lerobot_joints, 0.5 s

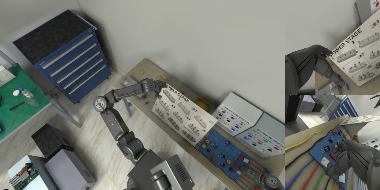R joints 93 74 -112 90 131 -62 -98, 458 -354 39, 12 1 -99, -8 100 0, 19, tips 14 17 91, 14 62 92, 6 37 63, -8 34 55, -17 32 50. L joints 145 78 -115 119 89 -81 40, 448 330 313, 0 0 -100, -100 0 0, 81, tips 13 10 103, 18 -89 104, 3 -90 105, -11 -90 102, -24 -88 86. Torso joints 678. Base. Camera 44 30 1211, 30 36 -88, 69 -73 -7
{"right_j1.pos": 92.6, "right_j2.pos": 73.8, "right_j3.pos": -111.9, "right_j4.pos": 89.8, "right_j5.pos": 131.0, "right_j6.pos": -62.2, "right_j7.pos": -97.8, "right_grip.pos": 24, "right_thumb_x.pos": 13.8, "right_thumb_y.pos": 17.3, "right_thumb_z.pos": 90.8, "right_index_x.pos": 13.6, "right_index_y.pos": 61.5, "right_index_z.pos": 91.7, "right_middle_x.pos": 5.5, "right_middle_y.pos": 36.8, "right_middle_z.pos": 62.7, "right_ring_x.pos": -8.1, "right_ring_y.pos": 34.0, "right_ring_z.pos": 55.1, "right_little_x.pos": -17.5, "right_little_y.pos": 32.4, "right_little_z.pos": 50.1, "left_j1.pos": 144.6, "left_j2.pos": 78.4, "left_j3.pos": -115.4, "left_j4.pos": 119.1, "left_j5.pos": 89.1, "left_j6.pos": -81.1, "left_j7.pos": 40.0, "left_grip.pos": 100, "left_thumb_x.pos": 12.6, "left_thumb_y.pos": 10.4, "left_thumb_z.pos": 103.3, "left_index_x.pos": 17.7, "left_index_y.pos": -89.1, "left_index_z.pos": 104.2, "left_middle_x.pos": 3.4, "left_middle_y.pos": -89.5, "left_middle_z.pos": 105.2, "left_ring_x.pos": -10.5, "left_ring_y.pos": -90.1, "left_ring_z.pos": 102.1, "left_little_x.pos": -23.7, "left_little_y.pos": -87.9, "left_little_z.pos": 85.7, "t1.pos": 678.4, "forward.pos": 0.0, "left.pos": 0.0, "turn_left.pos": 0.0}

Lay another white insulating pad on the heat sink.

{"right_j1.pos": 89.4, "right_j2.pos": 72.1, "right_j3.pos": -112.2, "right_j4.pos": 87.7, "right_j5.pos": 131.7, "right_j6.pos": -60.2, "right_j7.pos": -100.6, "right_grip.pos": 24, "right_thumb_x.pos": 13.9, "right_thumb_y.pos": 17.2, "right_thumb_z.pos": 90.8, "right_index_x.pos": 13.5, "right_index_y.pos": 61.6, "right_index_z.pos": 91.8, "right_middle_x.pos": 5.5, "right_middle_y.pos": 36.8, "right_middle_z.pos": 63.0, "right_ring_x.pos": -8.1, "right_ring_y.pos": 34.0, "right_ring_z.pos": 55.0, "right_little_x.pos": -17.3, "right_little_y.pos": 32.4, "right_little_z.pos": 50.2, "left_j1.pos": 144.6, "left_j2.pos": 78.4, "left_j3.pos": -115.5, "left_j4.pos": 119.1, "left_j5.pos": 89.1, "left_j6.pos": -81.1, "left_j7.pos": 40.0, "left_grip.pos": 100, "left_thumb_x.pos": 12.6, "left_thumb_y.pos": 10.4, "left_thumb_z.pos": 103.3, "left_index_x.pos": 17.7, "left_index_y.pos": -89.1, "left_index_z.pos": 104.2, "left_middle_x.pos": 3.4, "left_middle_y.pos": -89.5, "left_middle_z.pos": 105.2, "left_ring_x.pos": -10.5, "left_ring_y.pos": -90.1, "left_ring_z.pos": 102.1, "left_little_x.pos": -23.7, "left_little_y.pos": -87.9, "left_little_z.pos": 85.7, "t1.pos": 678.5, "forward.pos": 0.0, "left.pos": 0.1, "turn_left.pos": 0.0}
